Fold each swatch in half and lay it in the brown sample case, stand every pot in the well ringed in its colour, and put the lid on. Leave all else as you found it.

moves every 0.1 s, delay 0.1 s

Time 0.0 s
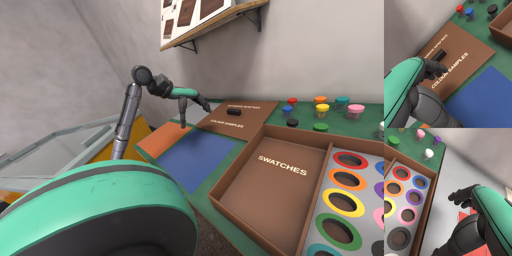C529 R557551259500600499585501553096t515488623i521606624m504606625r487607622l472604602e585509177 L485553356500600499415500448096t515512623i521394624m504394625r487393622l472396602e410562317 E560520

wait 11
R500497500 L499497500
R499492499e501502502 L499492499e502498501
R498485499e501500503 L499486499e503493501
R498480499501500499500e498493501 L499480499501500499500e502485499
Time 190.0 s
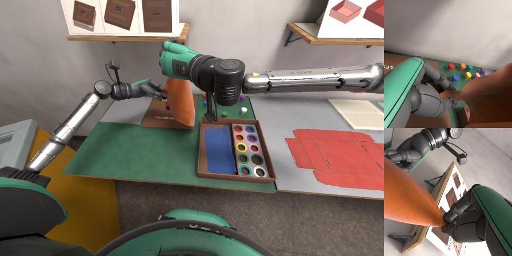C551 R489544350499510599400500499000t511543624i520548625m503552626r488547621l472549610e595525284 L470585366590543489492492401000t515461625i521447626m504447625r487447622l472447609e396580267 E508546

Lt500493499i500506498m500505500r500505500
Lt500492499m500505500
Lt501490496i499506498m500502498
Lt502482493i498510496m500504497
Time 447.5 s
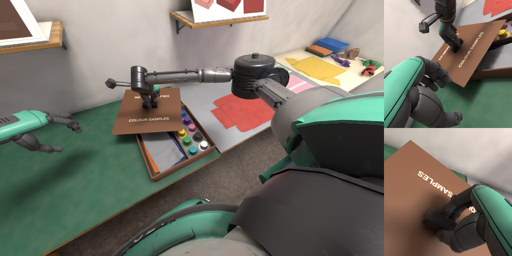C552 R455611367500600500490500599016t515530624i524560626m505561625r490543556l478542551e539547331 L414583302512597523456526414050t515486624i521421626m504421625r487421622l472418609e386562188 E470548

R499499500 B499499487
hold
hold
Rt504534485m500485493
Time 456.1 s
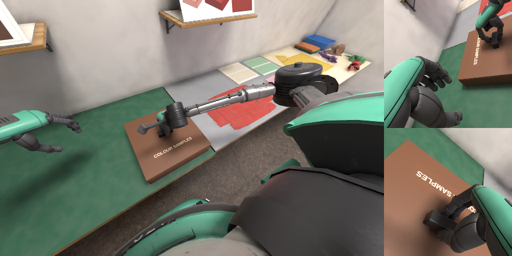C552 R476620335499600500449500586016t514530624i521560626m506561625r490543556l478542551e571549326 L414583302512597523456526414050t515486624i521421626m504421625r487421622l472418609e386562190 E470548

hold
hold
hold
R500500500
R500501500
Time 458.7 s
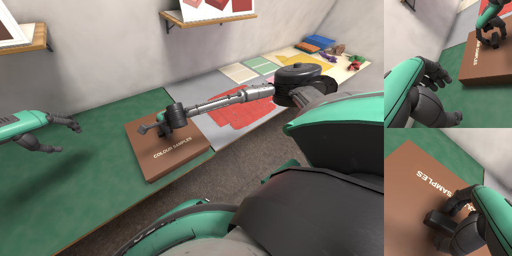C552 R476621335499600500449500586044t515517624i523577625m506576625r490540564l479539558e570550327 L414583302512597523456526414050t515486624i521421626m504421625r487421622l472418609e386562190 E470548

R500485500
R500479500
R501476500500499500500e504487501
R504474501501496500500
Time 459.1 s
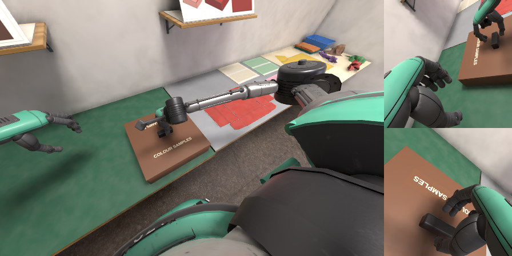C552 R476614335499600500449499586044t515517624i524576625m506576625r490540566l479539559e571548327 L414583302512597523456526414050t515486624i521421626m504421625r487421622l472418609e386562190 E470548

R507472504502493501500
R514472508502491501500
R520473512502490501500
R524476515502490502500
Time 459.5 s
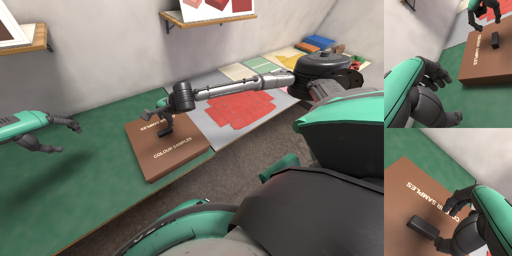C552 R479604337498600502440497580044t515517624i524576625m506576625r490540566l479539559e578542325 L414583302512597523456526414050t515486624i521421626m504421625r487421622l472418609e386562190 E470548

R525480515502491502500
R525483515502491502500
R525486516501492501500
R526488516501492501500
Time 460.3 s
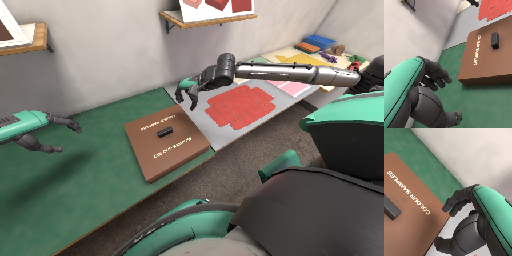C552 R499592350493600506424491564044t515517624i524576625m506576625r490540566l479539559e601536309 L414583302512597523456526414050t515486624i521421626m504421625r487421622l472418609e386562190 E470548

R518498511501496501500
R511499507
R504500502500499500500
R500500500
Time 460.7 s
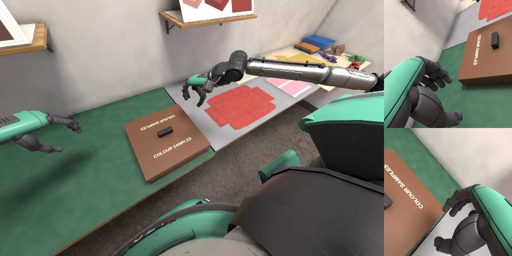C552 R505591354491599506421489560044t515517624i524576625m506576625r490540566l479539559e606535304 L414583302512597523456526414050t515486624i521421626m504421625r487421622l472418609e386562190 E470548

hold
hold
hold
hold
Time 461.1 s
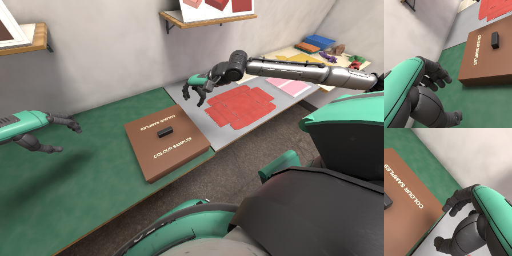C552 R505591354492599506421490560044t515517624i524576625m506576625r490540566l479539559e606535304 L414583302512597523456526414050t515486624i521421626m504421625r487421622l472418609e386562190 E470548

hold
hold
hold
hold
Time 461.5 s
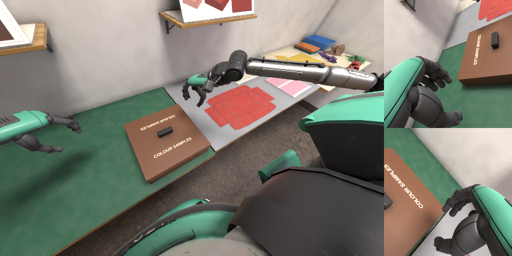C552 R505591354492599506421490560044t515517624i524576625m506576625r490540566l479539559e606535304 L414583302512597523456526414050t515486624i521421626m504421625r487421622l472418609e386562190 E470548

hold
hold
hold
hold
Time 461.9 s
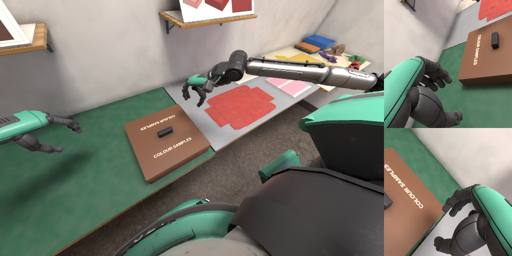C552 R505591354492599506421490560044t515517624i524576625m506576625r490540566l479539559e606535304 L414583302512597523456526414050t515486624i521421626m504421625r487421622l472418609e386562190 E470548

done
